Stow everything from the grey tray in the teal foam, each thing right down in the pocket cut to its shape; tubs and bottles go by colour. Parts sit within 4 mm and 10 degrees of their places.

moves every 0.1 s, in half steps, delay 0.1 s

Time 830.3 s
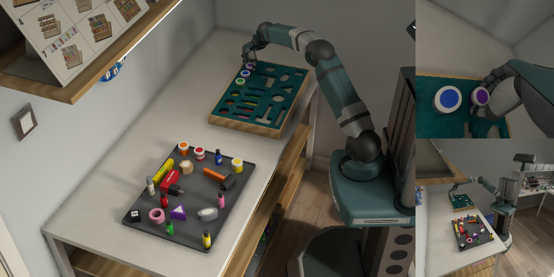C541 R527818729503600496454505589046t515516625i521577625m504577625e581744630

hold
R500490500
R499474498
R494458483500498500500t500492500i500508500m500508500
R484450461502492499500
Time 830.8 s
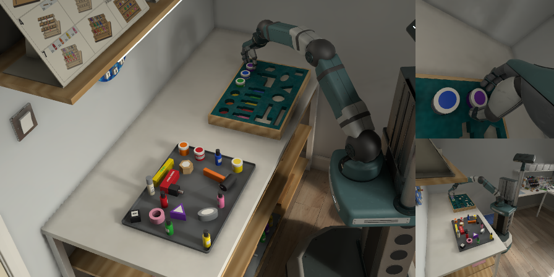C541 R527813728503600496454505588053t515513625i521580625m504581625e581743629

R470456434504486499500
R459472411503482497500
R453490396503478497500
R451498390503476497500
R450500391503476497500
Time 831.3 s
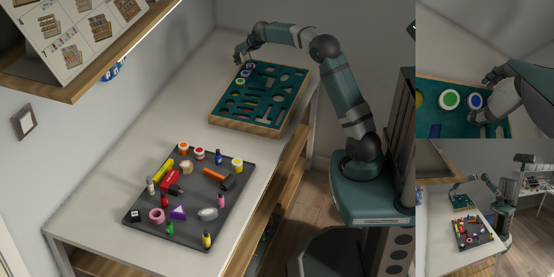C541 R517807706506600500440503580065t515507624i521587625m504587625e582730614

R450500391503476497500
R450500391503474497500
R450500391503474497500
R449502389503474497500
R450502391504474499500
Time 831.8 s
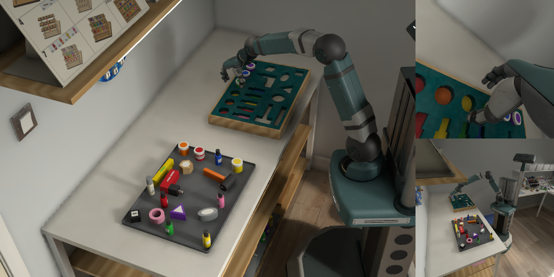C541 R506807682507600505425502566065t515507624i521587625m504587625e582723603

R449502389504472499500
R450500391504472499500
R449500389504472499500
R449500389504470499500
R449502389504470499500
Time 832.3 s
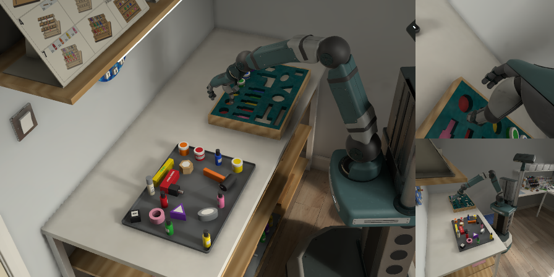C541 R493808651507599512409501542065t515507624i521587625m504587625e583718590

R451502388504470499500
R451502388504470499500
R451502388504470499500
R451500388504470501500
R450500386504470501500
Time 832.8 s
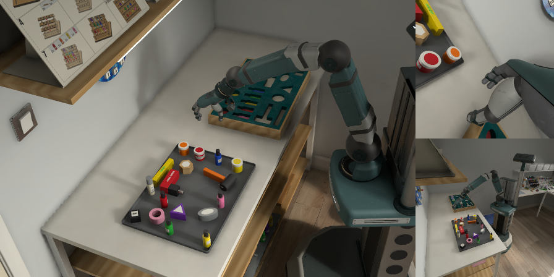C541 R482808627504598517402501519065t515507624i521587625m504587625e582718584

R450500386504470501500
R451502388504470501500
R453502387504470501500
R453502387504472501500
R453502387503472503500
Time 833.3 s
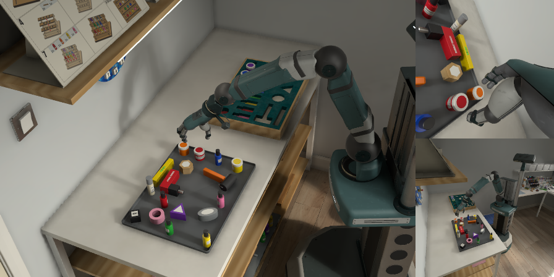C541 R468808597498597522401501490065t515507624i521587625m504587625e576719577

R453502387505472502500
R454502387505472502500
R453502387504472501500
R453502389505474502500
R455502389503474503500
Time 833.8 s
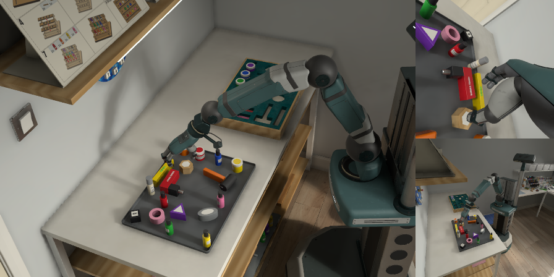C541 R456809569491596526406501465065t515507624i521587625m504587625e568723570

R455500389503476503500
R455500389503476503500
R456506391503476503500
R457512394503478503500
R461524406503480503500
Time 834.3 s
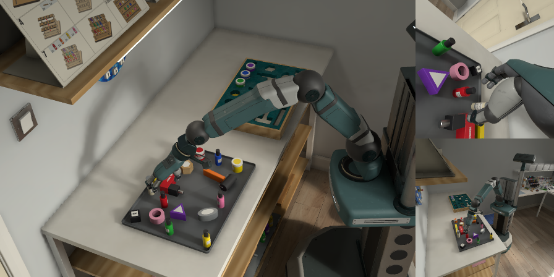C541 R444810542484595527416501446065t515507624i521587625m504587625e558731561

R469542422503484503500
R481548447501490504500
R491546476
R499530492501498502500
R501514497
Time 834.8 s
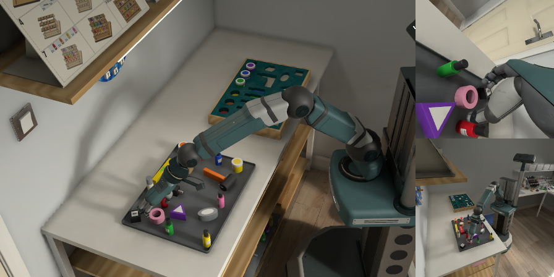C541 R439820531480594527420500440065t515507624i521587625m504587625e551737556

R501502497500500500500
R500500500
Rt501502500i500499500m500499500
R501508502t501503500i500498500
R500522500t501508500i499495500m500498500
R498532501t500505500i500495500m500495500
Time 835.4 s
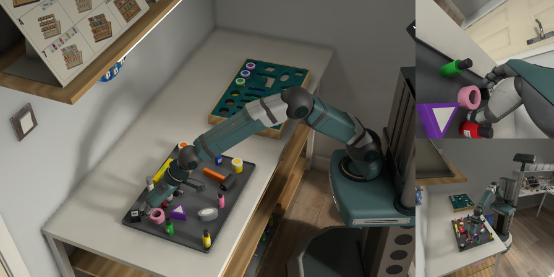C541 R439821530480594527420500439062t515509624i521585625m504586625e551738556

R498534501t500504500i500495500m500495500
R500524500t500504500i500495500m500495500
Ri500495500m500495500
Rt500504500i500495500m500495500
Rt500504500i500495500m500495500
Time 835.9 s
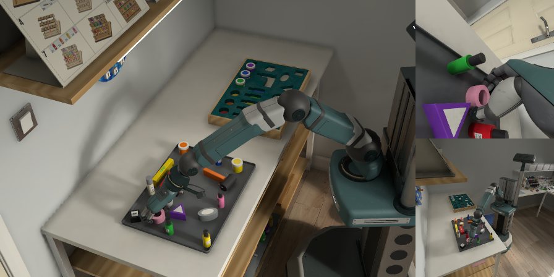C541 R439827530480594527420500439046t516516625i521577625m504578625e549740555

Ri500495500m500495500
Rt500499500i500501500m500495500
Ri500501500m500495500
Rt500502500i500498500m500500499
Rt500508499i500494499m500500499
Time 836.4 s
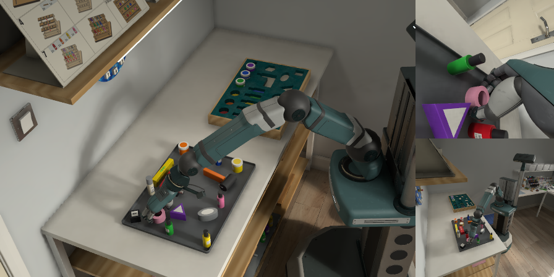C541 R439827530480594527420500439044t515515625i521576626m504572626e549740555

R500490500t500513498i500492499m500499499
R500474500m500497500
R501446502i499492499m500496500
R504422505m500495499
R516412522500504500500t501510499
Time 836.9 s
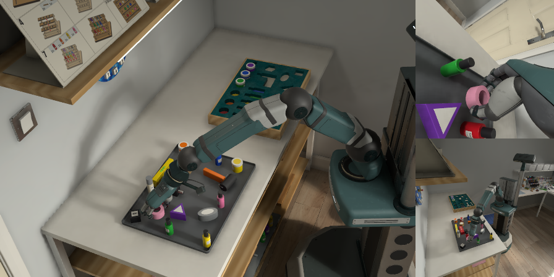C541 R439818531480594527420500439039t515518624i521573626m504573625e552737556

R533416543500506500500
R549434565500510500500
R562452582500512500500
R569472590500514500500
R570484594499514498500
